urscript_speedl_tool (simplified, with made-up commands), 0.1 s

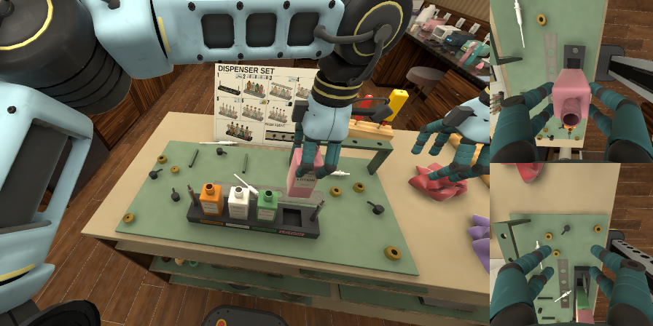R 393 289 261, 0 100 0, -12 0 -99, 55, tips 19 -36 131, 19 35 131, -19 35 131, -19 -35 131. L 123 271 250, 0 100 0, -9 0 -100, 44, tips 19 30 130, 19 -30 131, -19 -30 131, -19 30 131. Base. Camera 546, 0 74 67, 100 0 0

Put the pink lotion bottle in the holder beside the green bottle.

right: speedl(in_tool([0.000, 0.000, 0.000, 0.00, 0.00, 0.00]), a=5)
right: rq_move(128)
right: set_thumb([0.000, 0.000, 0.000])
right: set_index([0.000, 0.000, 0.000])
right: set_middle([0.000, 0.000, 0.000])
right: set_ring([0.000, 0.000, 0.000])
left: speedl(in_tool([0.008, 0.003, 0.228, -0.01, -0.01, 0.04]), a=5)
left: rq_move(187)
left: set_thumb([0.000, 0.000, 0.000])
left: set_index([0.000, 0.000, 0.000])
left: set_middle([0.000, 0.000, 0.000])
left: set_ring([0.000, 0.000, 0.000])
set_base([0.000, 0.000, 0.00])
